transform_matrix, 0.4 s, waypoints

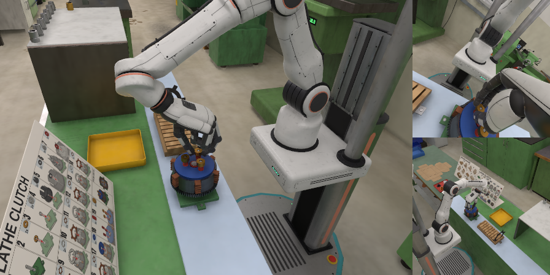R 449 63 970, -9 -1 -100, -99 11 8, 12, tips 19 50 175, 34 79 177, 9 87 178, -14 61 79, -31 59 72. Base. Camera 642 705 1498, -26 -77 -59, -95 30 4
matrix: -0.109 -0.990 -0.086 0.449 -0.994 0.110 -0.008 0.063 0.017 0.084 -0.996 0.970; gripper: 0.012; thumb: 0.019 0.050 0.175; index: 0.034 0.079 0.177; middle: 0.009 0.087 0.178; ring: -0.014 0.061 0.079; little: -0.031 0.059 0.072
base: 0.000 0.000 0.000

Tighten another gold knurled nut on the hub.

matrix: -0.307 -0.948 -0.080 0.449 -0.952 0.307 0.015 0.064 0.010 0.080 -0.997 0.971; gripper: 0.000; thumb: 0.028 0.081 0.163; index: 0.031 0.065 0.172; middle: 0.008 0.067 0.169; ring: -0.014 0.060 0.080; little: -0.030 0.059 0.072
